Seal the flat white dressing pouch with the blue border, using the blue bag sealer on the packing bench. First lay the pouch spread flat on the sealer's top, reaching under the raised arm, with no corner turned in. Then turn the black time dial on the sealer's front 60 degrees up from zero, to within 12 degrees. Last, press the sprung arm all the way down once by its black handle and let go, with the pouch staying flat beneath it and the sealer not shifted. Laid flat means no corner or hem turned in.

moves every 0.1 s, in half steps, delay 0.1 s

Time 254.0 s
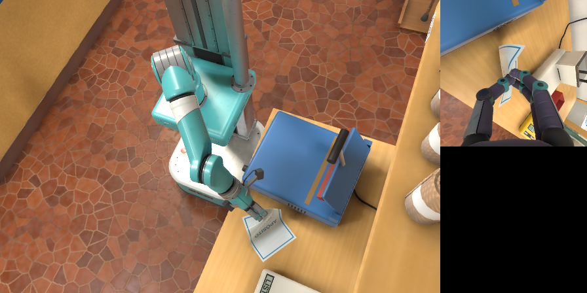C565 R496748308548580465539444427000t500494623i510503624m490502624e448681388

R521492505500550500500
R515496504500540498500
R511500504500534498500
R513500506500534500500
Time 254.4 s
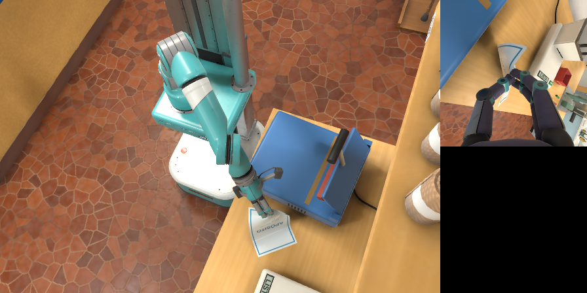C565 R499746309535580452516444419000t500494623i510503624m490501624e451679392

R517500506502544500500
R523500505502554500500
R527500504500558500500
R529500508498556500500
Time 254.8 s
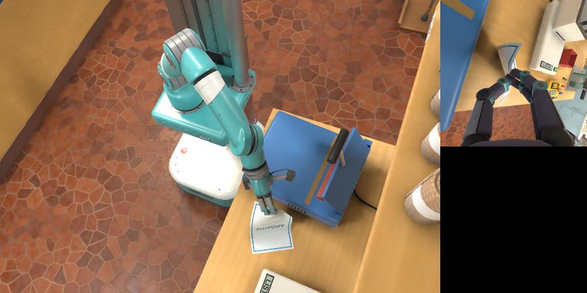C565 R503746310517581443487445418000t500494623i510503624m490501624e458681393

R534498523498542500500
R538496541498526500500
R543496556500512500500
R546496564500506500500
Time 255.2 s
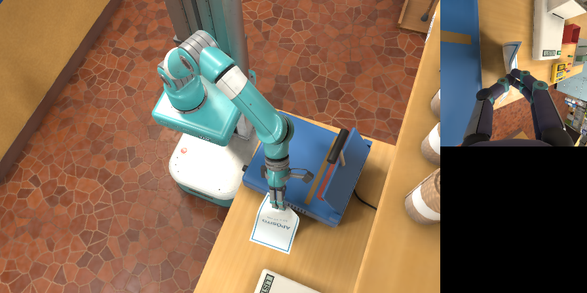C565 R510746316501580440466444424000t500494623i510503624m490501624e465683396

R548496568
R549498570
R547500570
R547500570
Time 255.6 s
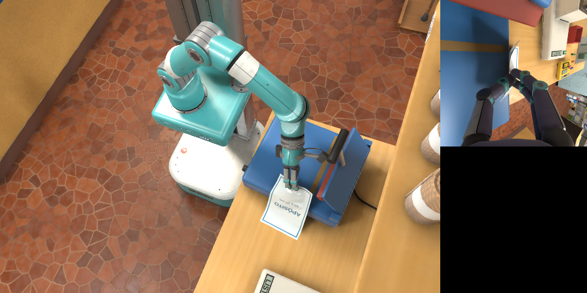C565 R519745328500580440465444425000t500494623i510503624m490501624e468682400

R549502570498498500500
R549506570
R547510568498500502500
R544514564496500503500
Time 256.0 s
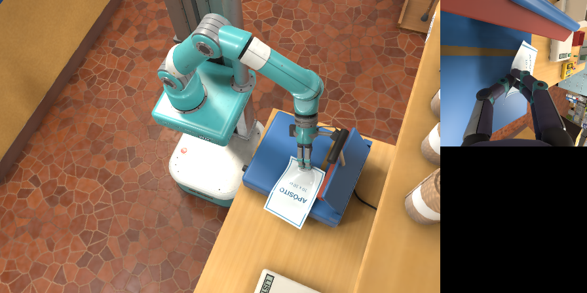C565 R529746343501579439466443426000t500494623i510503624m490501624e472683406

R541520561494500503500
R539526557494500501500
R533528548496500501500
R526526539
